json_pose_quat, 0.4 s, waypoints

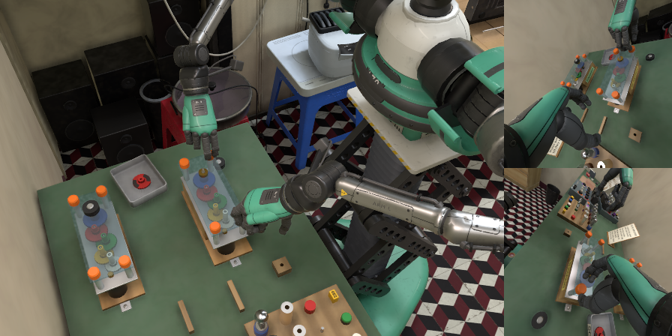R 424 -168 165, 0 0 -100, 24 97 0, 31, tips 15 24 124, 24 70 125, 6 70 125, -10 40 67, -21 39 60. L 419 134 236, -1 0 -100, -77 64 1, 59, tips 15 -10 125, 24 -84 125, 7 -84 126, -10 -40 66, -22 -40 59. Base. Camera 664 627 1085, -26 -58 -77, -91 41 0
{"right": {"position": [0.424, -0.168, 0.165], "rotation": [0.000, 0.121, 0.993, 0.002], "gripper": 0.031, "thumb": [0.015, 0.024, 0.124], "index": [0.024, 0.070, 0.125], "middle": [0.006, 0.070, 0.125], "ring": [-0.010, 0.040, 0.067], "little": [-0.021, 0.039, 0.060]}, "left": {"position": [0.419, 0.134, 0.236], "rotation": [0.003, 0.426, -0.905, -0.002], "gripper": 0.059, "thumb": [0.015, -0.010, 0.125], "index": [0.024, -0.084, 0.125], "middle": [0.007, -0.084, 0.126], "ring": [-0.010, -0.040, 0.066], "little": [-0.022, -0.040, 0.059]}, "base": [0.000, 0.000, 0.000]}

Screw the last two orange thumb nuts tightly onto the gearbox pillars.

{"right": {"position": [0.427, -0.169, 0.148], "thumb": [0.015, 0.025, 0.124], "little": [-0.021, 0.038, 0.059]}, "left": {"gripper": 0.060, "middle": [0.006, -0.084, 0.126], "ring": [-0.010, -0.040, 0.065], "little": [-0.021, -0.040, 0.059]}}
